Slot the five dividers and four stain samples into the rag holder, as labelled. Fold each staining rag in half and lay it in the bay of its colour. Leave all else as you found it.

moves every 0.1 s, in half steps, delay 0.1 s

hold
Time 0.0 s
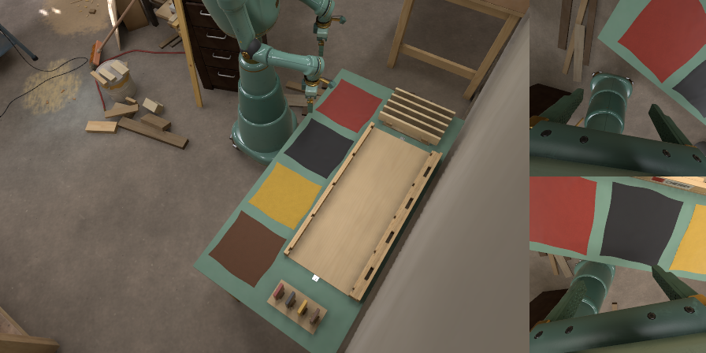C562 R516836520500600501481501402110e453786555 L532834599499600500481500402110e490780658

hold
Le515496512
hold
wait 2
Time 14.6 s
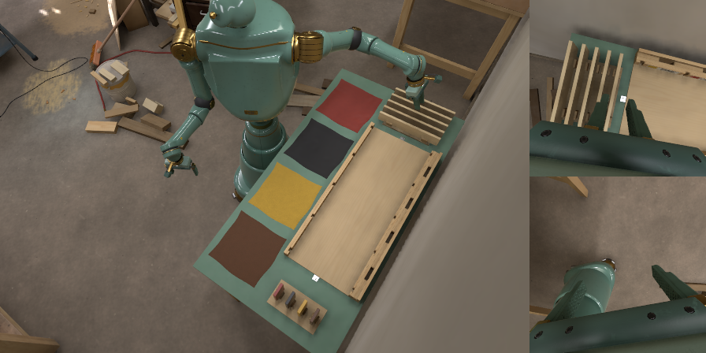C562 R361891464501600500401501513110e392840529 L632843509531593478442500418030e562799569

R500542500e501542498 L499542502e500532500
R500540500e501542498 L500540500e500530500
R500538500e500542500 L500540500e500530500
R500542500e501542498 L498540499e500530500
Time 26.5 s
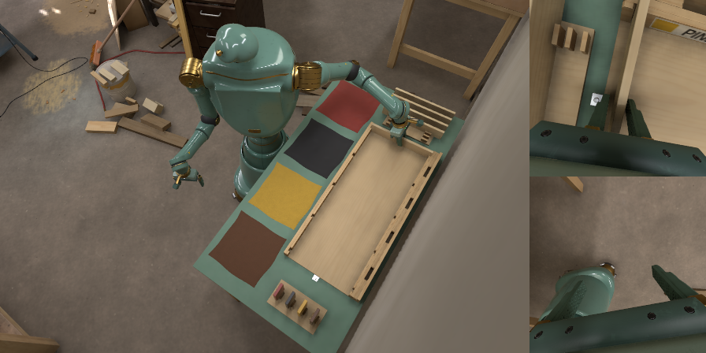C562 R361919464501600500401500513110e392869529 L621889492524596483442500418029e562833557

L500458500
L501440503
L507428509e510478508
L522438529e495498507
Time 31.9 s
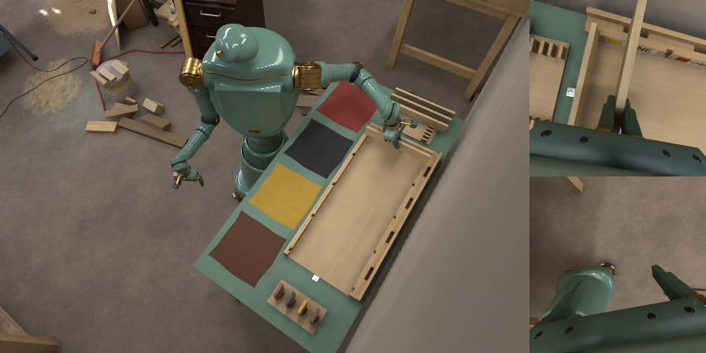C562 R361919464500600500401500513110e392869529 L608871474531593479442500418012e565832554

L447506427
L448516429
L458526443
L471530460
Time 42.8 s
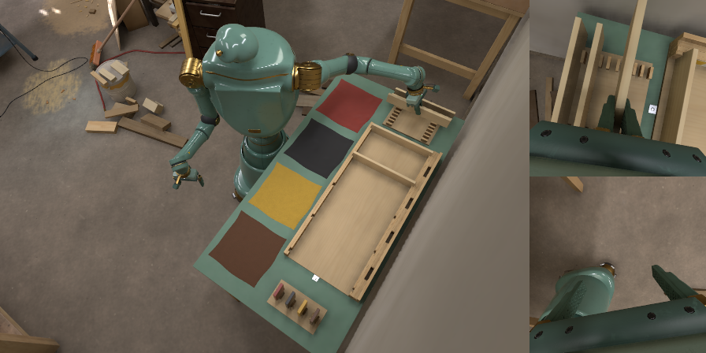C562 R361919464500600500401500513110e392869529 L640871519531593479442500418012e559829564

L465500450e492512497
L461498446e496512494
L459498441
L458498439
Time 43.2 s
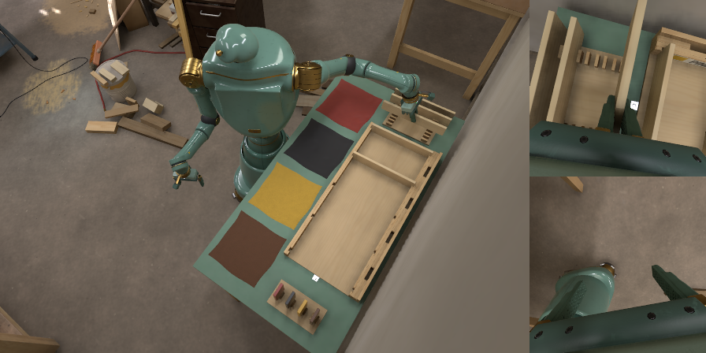C562 R361919464500600500401500513110e392869529 L632871508531593479442500418012e559831563

L456498438
L455498436
L453498433
L452498430e514508477
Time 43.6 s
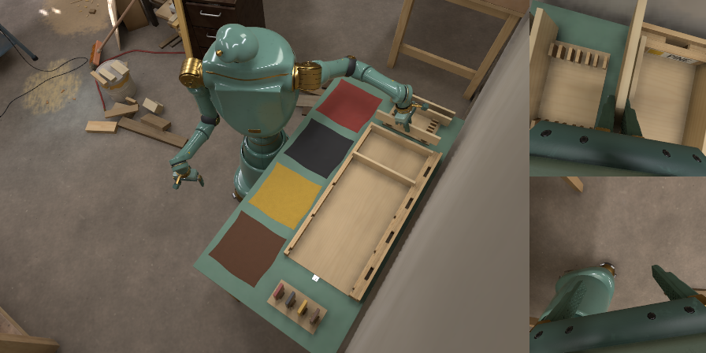C562 R361919464500600500401500513110e392869529 L623871494531593479443500418012e561831561

L450498430
L448498429
L447498427
L447498427
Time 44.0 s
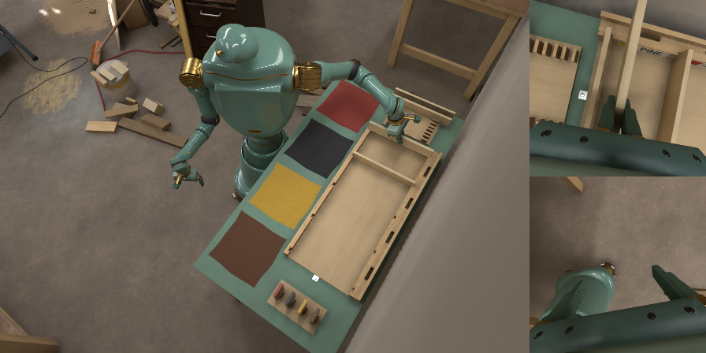C562 R361919464500600500401500513110e392869529 L613871481531593479443500418012e564831556

L447498427
L447498427e528500450
L447498427
L448498425
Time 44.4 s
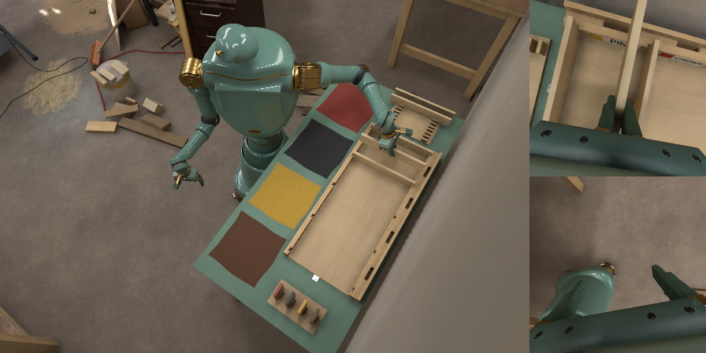C562 R361919464500600500401500513110e392869529 L600871463531593479443500418012e573830543

L447498427
L447496427
L448496429
L448498429497502501500
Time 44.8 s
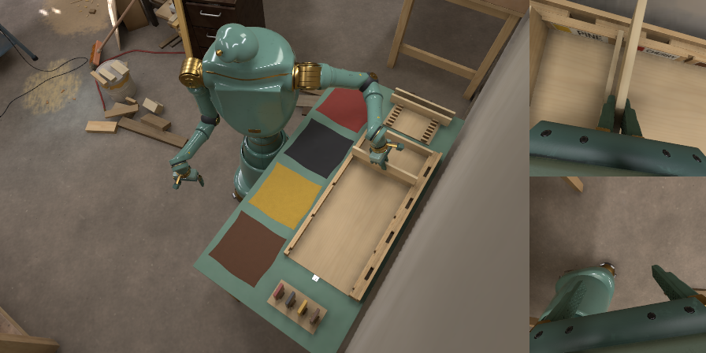C562 R361919464500600500401500513110e392869529 L589871447531593479443501418012e580826528

L448498429
L452498432
L451498434e514462418
L453506435e501480418
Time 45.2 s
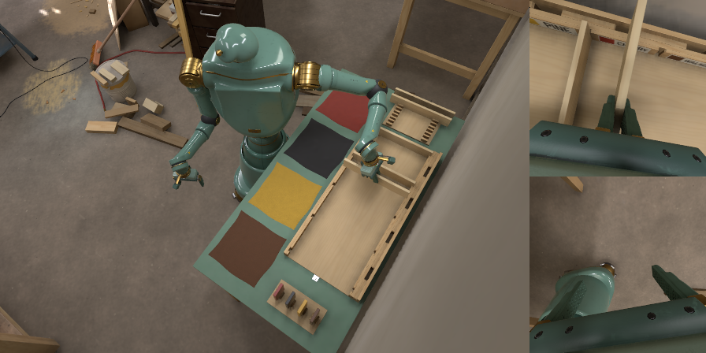C562 R361919464500600500401500513110e392869529 L579872432531593479442501418012e584817510

L455516436e483518426
L461524446e472546448
L470530460
L481532476
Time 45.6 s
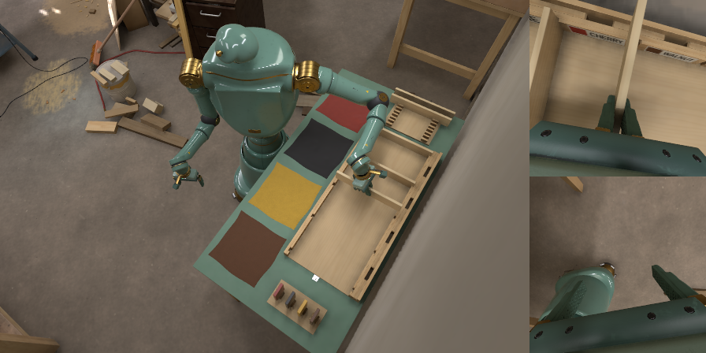C562 R361919464500600500401500513110e392869529 L570876420531593479442500418012e580824498

L489530488
L495520496
hold
hold
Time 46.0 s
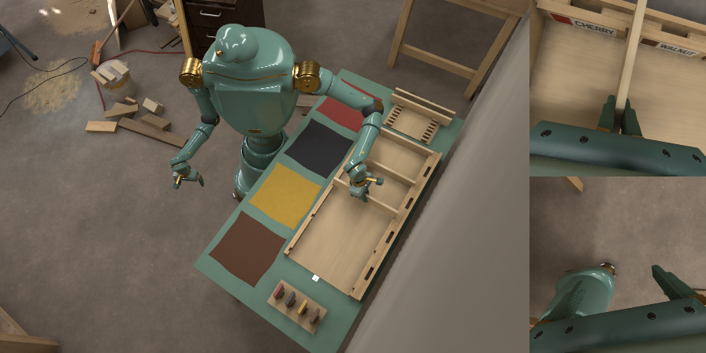C562 R361919464500600500401500513110e392869529 L568881417530593478442500419012e578828497

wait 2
L501500503
L503502503500498500500
L502504501
L500506500
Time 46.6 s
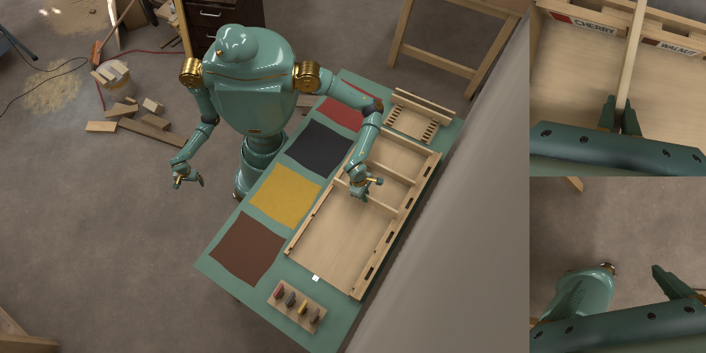C562 R361919464501600500401500513110e392869529 L569881417530593478443500418012e577828497

L500506500
L499506502
L499508502
L500510500
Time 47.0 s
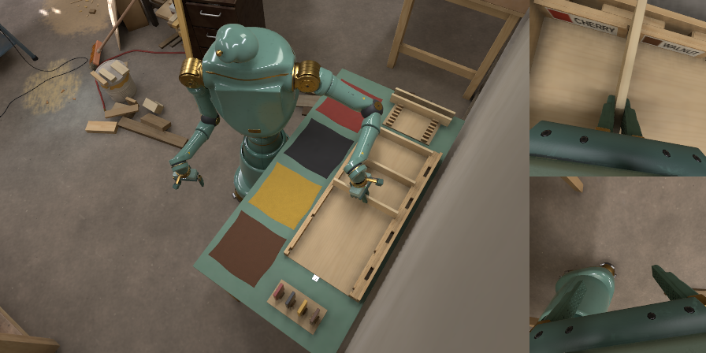C562 R361919464501600500401500513110e392869529 L569883417530593478442500418012e577829497

L500508500
L500506500
L499508502
L497508501
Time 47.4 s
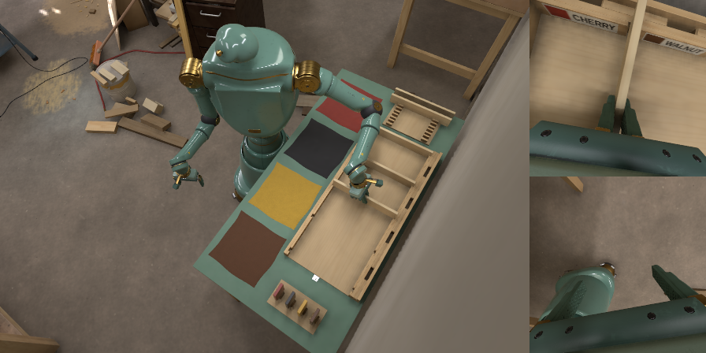C562 R361919464501600500401500513110e392869529 L569885417530593478443500418012e576830497

L498508499
L500508500
L500508500
L500508500
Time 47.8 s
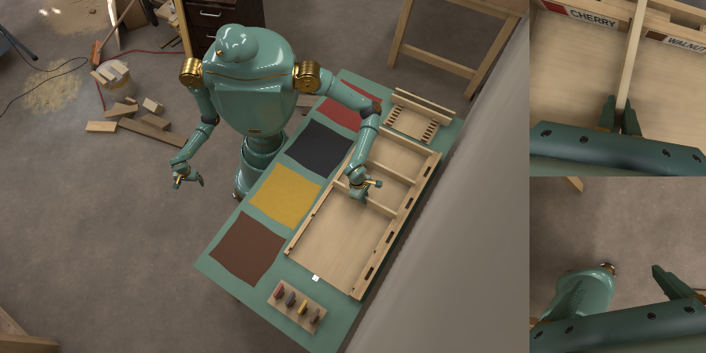C562 R361919464501600500401500513110e392869529 L569887417530593478442500418012e576831497

L500508500
L499508502
L499508502
L500506500
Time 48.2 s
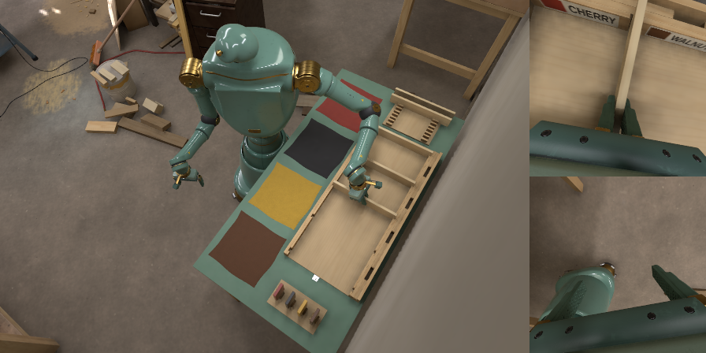C562 R361919464501600500401500513110e392869529 L569889417530593478443500418012e575832498

L500506500
L500506500
hold
hold
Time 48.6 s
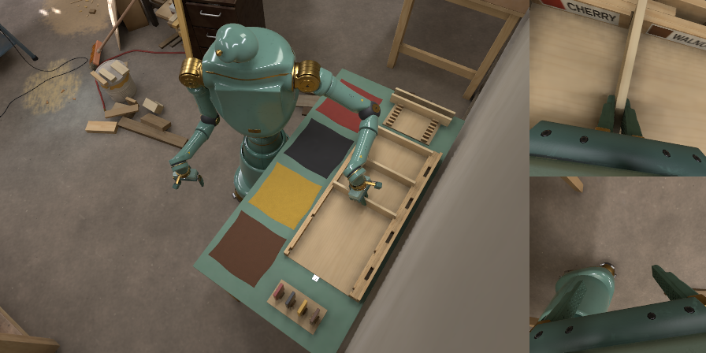C562 R361919464501600500401501513110e392869529 L569890417530593478443500418012e575832497

L500504500500500500517
L500500500
hold
hold
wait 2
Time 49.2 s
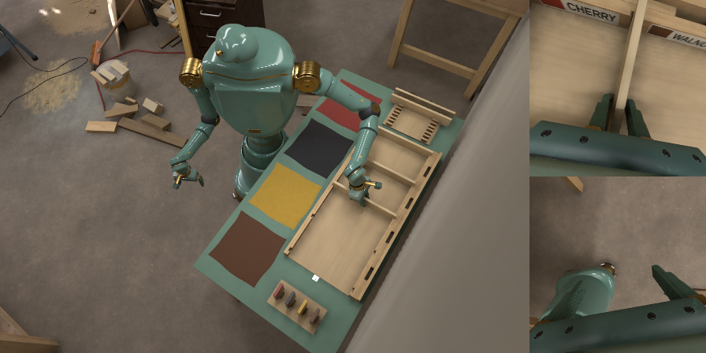C562 R361919464501600500401500513110e392869529 L569890417530593478443500418029e575832497

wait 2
L499482502
L499464502
L500448500
L503438503
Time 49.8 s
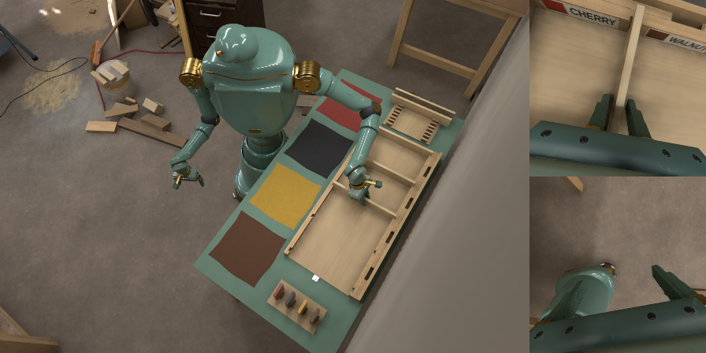C562 R361919464500600500401500513110e392869529 L569887417530593478443500418029e576830497

L517432523
L532438547e544420539
L539464558e536434555
L540488561e514490570
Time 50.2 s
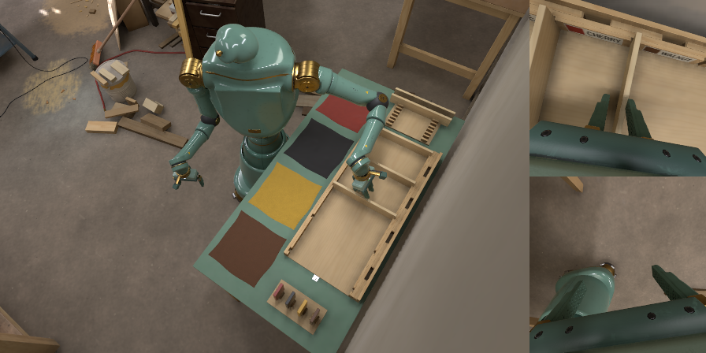C562 R361919464501600500401501513110e392869529 L573872424530593478442499418029e585815504

L545500566e495534583
L553502573
L556500577
L557500579
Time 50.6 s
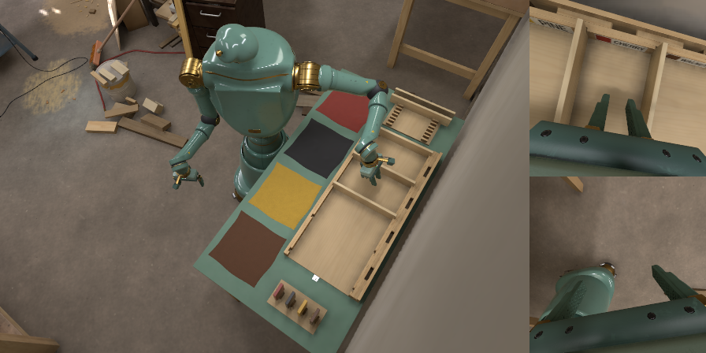C562 R361919464501600500401501513110e392869529 L583871438529593478442499418029e582823523

L558502582
L562504585
L561502587
L562502589
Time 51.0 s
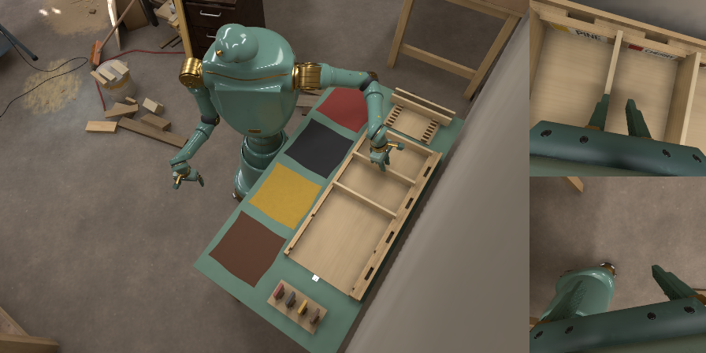C562 R361919464501600500401501513110e392869529 L595871455530593478442499418029e574829541

L562502589
L563502592
L562502589
L562502589
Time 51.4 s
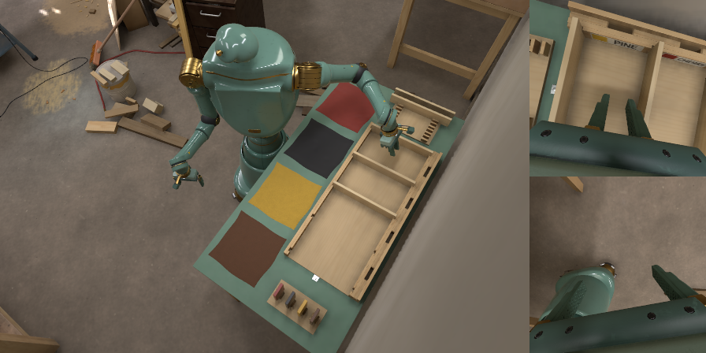C562 R361919464501600500401501513110e392869529 L608871474530593478442499418029e566830554

L562502589e468504538
L562500589e472504531
L561500587501500498500
L561500587
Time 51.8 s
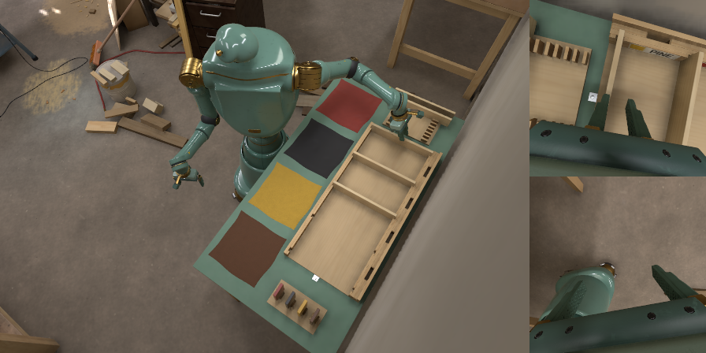C562 R361919464501600500401501513110e392869529 L622872493530593478442499418029e560831562

L559500586
L558500584
L557500581
L555500578e503496499
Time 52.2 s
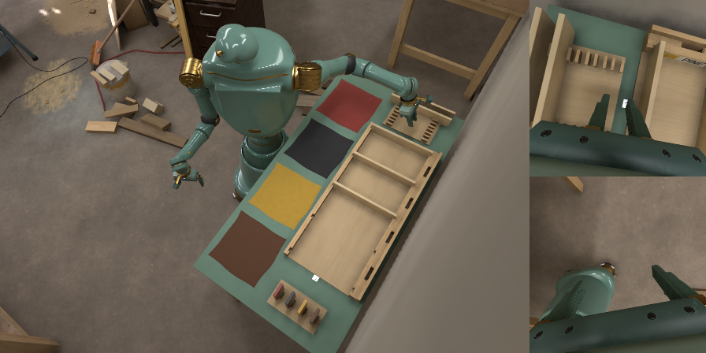C562 R361919464501600500401501513110e392869529 L635872511530593478442499419029e559828565

L554500576e508496494
L551502573e513494492
L544508562
L535514550
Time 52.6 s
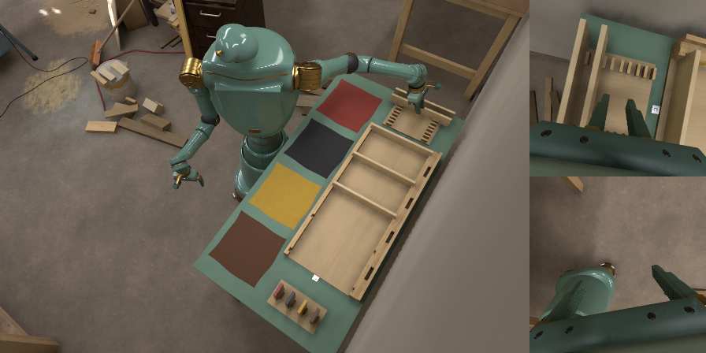C562 R361919464501600500401501513110e392869529 L646872527530593477442499419029e562827563

L527522537
L519522524
L509514511
hold
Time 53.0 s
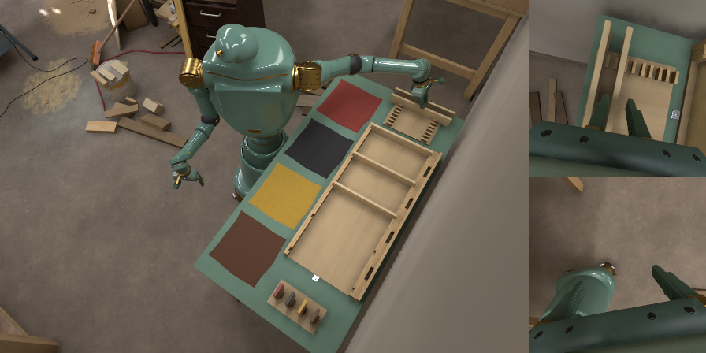C562 R361919464501600500401500513110e392869529 L651876535530593478442499418029e563827561

L500500500
hold
L500502500
L500508500
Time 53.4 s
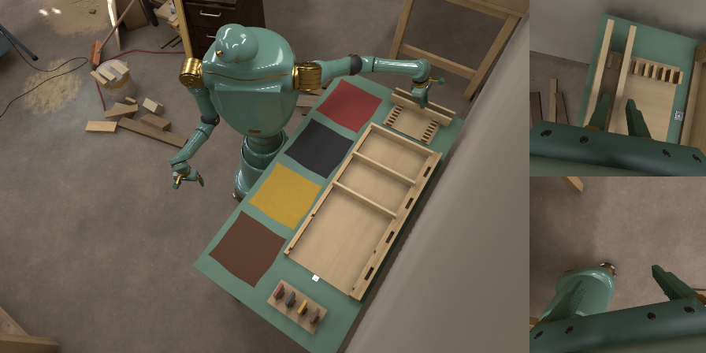C562 R361919464500600500401500513110e392869529 L651877535531593478442500418029e563828561

L500516500
L500526500
L498536499
L498540499
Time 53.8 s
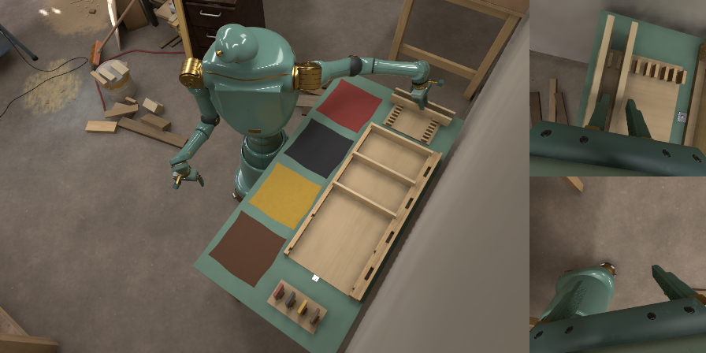C562 R361919464501600500401500513110e392869529 L651881535531593478442500418029e563830559

L500538500
L500530500
L500522500
hold
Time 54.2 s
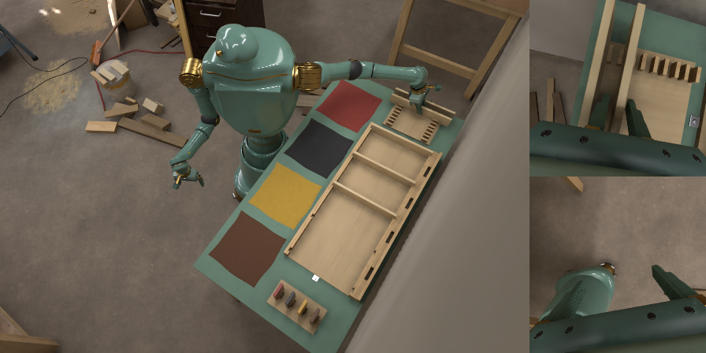C562 R361919464501600500401500513110e392869529 L651889535531593478442500418029e563832557

L500502500
hold
L499500502500500500492
hold
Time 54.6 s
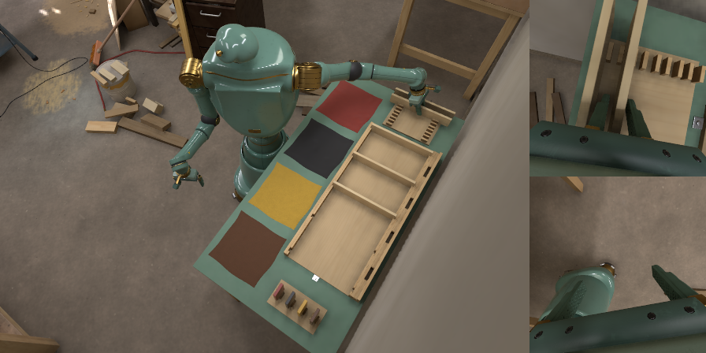C562 R361919464500600500401500513110e392869529 L651890535531593478442500418021e563833557

hold
L500498500
L500498500500500500480
hold
hold
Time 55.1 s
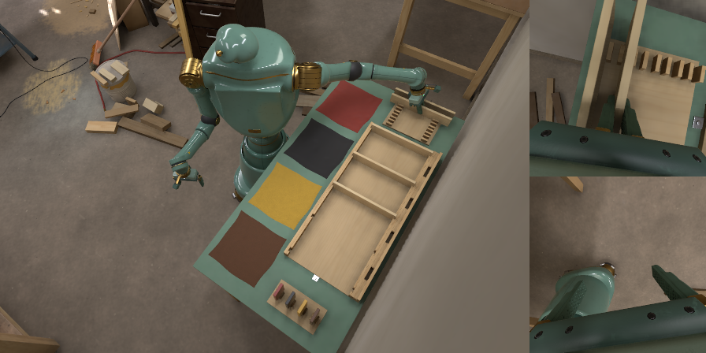C562 R361919464501600500401500513110e392869529 L651889535531593478442500418012e563832557

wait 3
L500486500
L500472500
L498456499
L495442496
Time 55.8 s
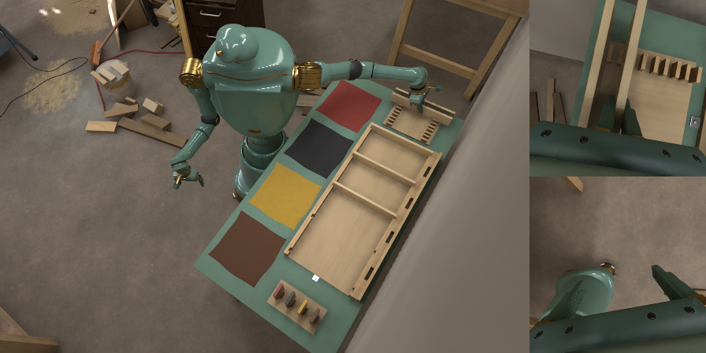C562 R361919464500600500401500513110e392869529 L651886535531593478442500418012e563830559

L487432483
L477432469
L470454458e491494514
L469482455
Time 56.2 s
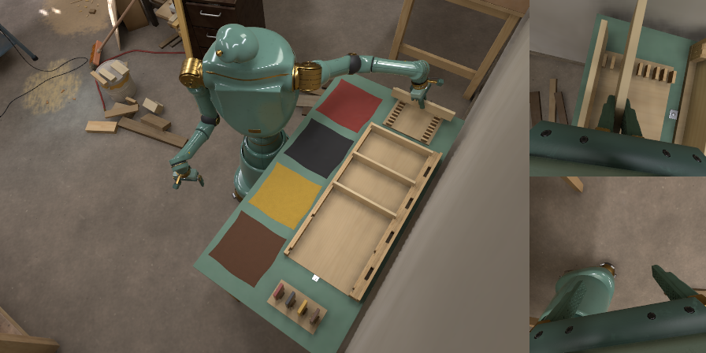C562 R361919464500600500401500513110e392869529 L648872530531593478442500418012e561827563

L468498453
L466500450
L463500447
L461500446
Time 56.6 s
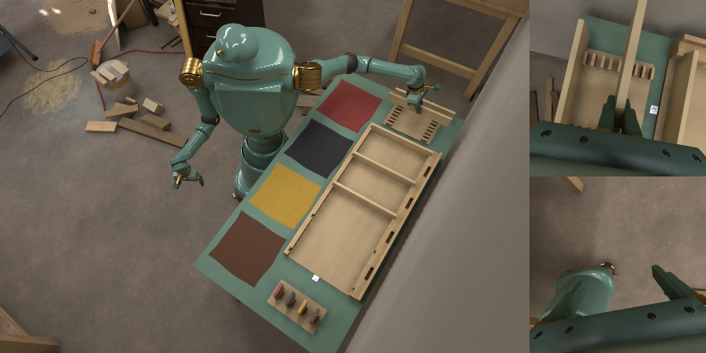C562 R361919464501600500401500513110e392869529 L641871519531593478442500418012e559828564

L460498446
L458498443
L457498441e501510492
L456498438
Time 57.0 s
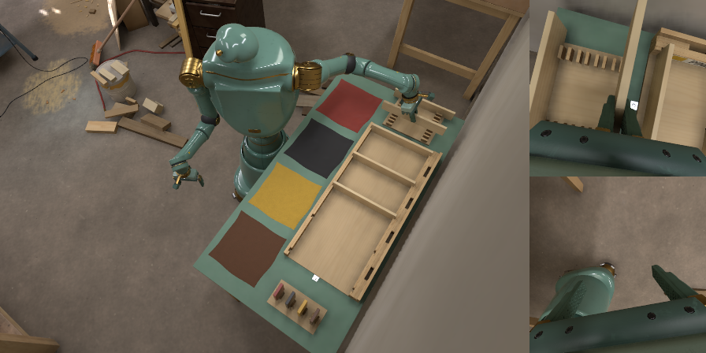C562 R361919464500600500401500513110e392869529 L633871509531593478443500418012e559829564

L455498436
L455498436
L453498433
L452498430
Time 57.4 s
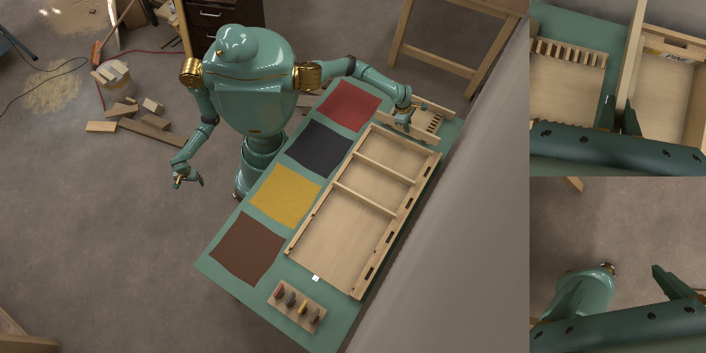C562 R361919464500600500401500513110e392869529 L622871494531593478443500418012e561830561

L452498430
L450498430e522506467
L448498429
L447498427
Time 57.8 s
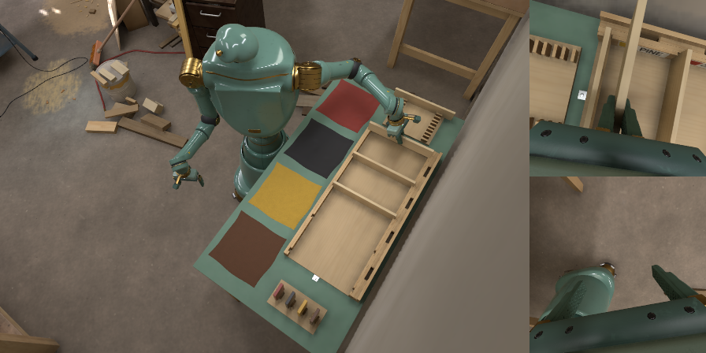C562 R361919464500600500401500513110e392869529 L612871478531593478443500418012e566831554

L447498427
L447498427
L446498424
L448498425
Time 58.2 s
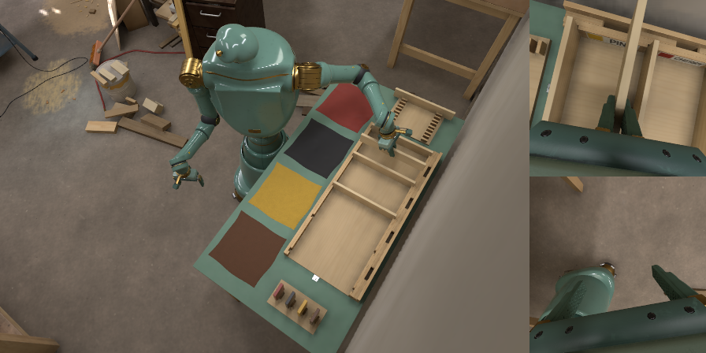C562 R361919464500600500401500513110e392869529 L602871464531593478443500418012e572830547

L446498424
L445496426
L446496424e528480421
L444498423e525474416
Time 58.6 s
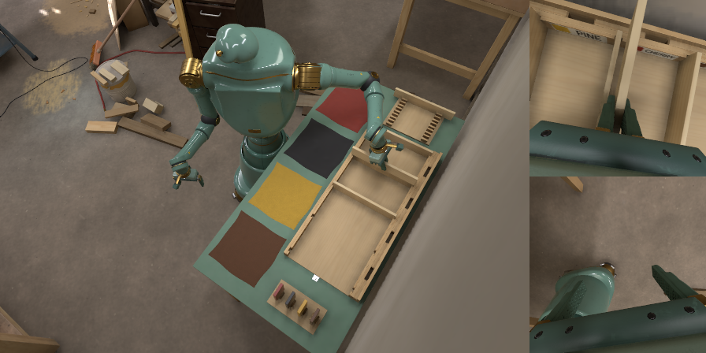C562 R361919464500600500401500513110e392869529 L589871446531593479443501418012e581824527

L444498423e525458409
L444498423
L450496432
L457496441e499480430
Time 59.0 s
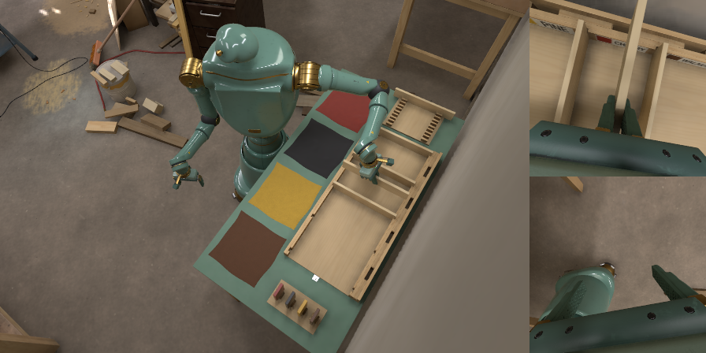C562 R361919464500600500401500513110e392869529 L579872432531593479443501418012e585816511

L459498441e477540443
L453498433e458574437
L447498427
L445498426
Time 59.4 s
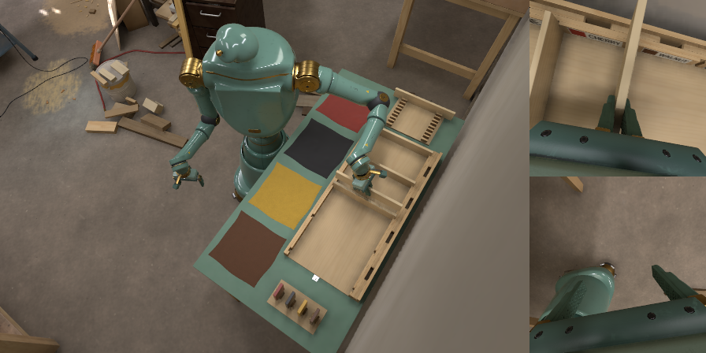C562 R361919464500600500401500513110e392869529 L568871417531593479443500418012e578824493

L447498428
L448498431
L448498431
L450498432
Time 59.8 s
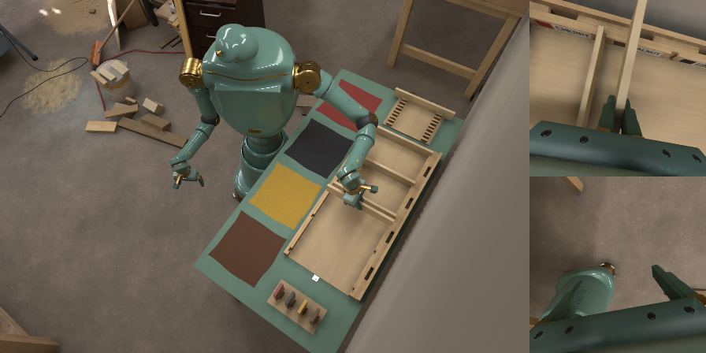C562 R361919464500600500401500513110e392869529 L559871403531593479442500418012e569831481

L449502434
L449512434
L454522437
L464530451
